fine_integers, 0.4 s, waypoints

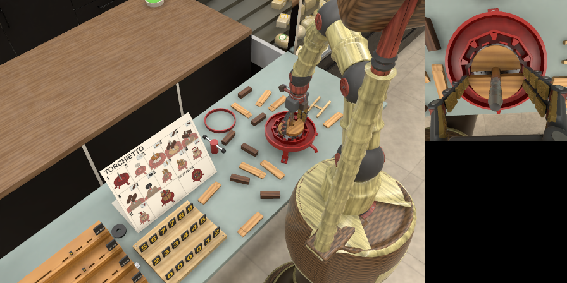R 464 -254 110, 1 0 -100, 6 -100 0, 106. Base. Camera -259 725 1415, 52 -39 -76, -65 -76 -5
46438,-25352,11012,-31362,-904,-82,10639,0,0,0

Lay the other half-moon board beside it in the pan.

46704,-25336,9054,-31454,-903,-38,11652,-3,-14,0
